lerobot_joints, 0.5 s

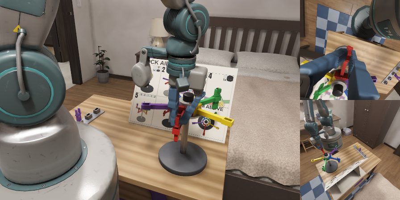R joints 23 11 141 0 29 -43, 312 -138 235, 0 2 -100, -34 94 1, 9. Torso joints 249. Camera -121 -410 543, 69 58 -44, 65 -76 1
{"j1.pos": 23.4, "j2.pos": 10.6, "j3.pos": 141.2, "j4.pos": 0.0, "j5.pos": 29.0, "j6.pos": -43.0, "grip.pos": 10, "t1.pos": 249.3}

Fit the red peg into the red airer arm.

{"j1.pos": 23.4, "j2.pos": 11.5, "j3.pos": 141.5, "j4.pos": 0.0, "j5.pos": 27.7, "j6.pos": -43.1, "grip.pos": 0, "t1.pos": 249.3}
